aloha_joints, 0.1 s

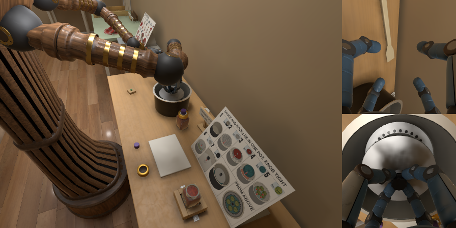R joints 26 76 -102 94 75 -79 149, 660 -25 140, 0 0 -100, 20 -98 0, 24, tips 0 -22 177, 22 -1 177, 0 21 178, -21 0 178. L joints 61 76 -121 123 7 -65 -40, 701 239 170, 76 0 -65, 43 76 50, 100, tips 0 60 179, 60 0 179, 0 -60 179, -59 0 179. Torso joints 448. Base. Camera 309 -892 804, 27 67 -69, 94 -35 3
[1.057, 1.321, -2.119, 2.148, 0.115, -1.130, -0.691, 0.51, 0.000, 0.060, 0.179, 0.060, 0.000, 0.179, 0.000, -0.060, 0.179, -0.059, 0.000, 0.179, 0.456, 1.334, -1.781, 1.647, 1.314, -1.384, 2.606, 0.12, 0.000, -0.022, 0.177, 0.022, -0.001, 0.177, 0.000, 0.021, 0.178, -0.021, 0.000, 0.178, 0.448, 0.000, 0.000, 0.000]

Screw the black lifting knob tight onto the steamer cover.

[1.057, 1.321, -2.120, 2.147, 0.114, -1.128, -0.691, 0.51, 0.000, 0.059, 0.179, 0.059, 0.000, 0.179, 0.000, -0.059, 0.179, -0.059, 0.000, 0.179, 0.457, 1.317, -1.768, 1.642, 1.300, -1.397, 2.818, 0.06, 0.000, -0.023, 0.177, 0.023, -0.001, 0.177, 0.000, 0.022, 0.178, -0.022, 0.000, 0.178, 0.448, 0.000, 0.000, 0.000]
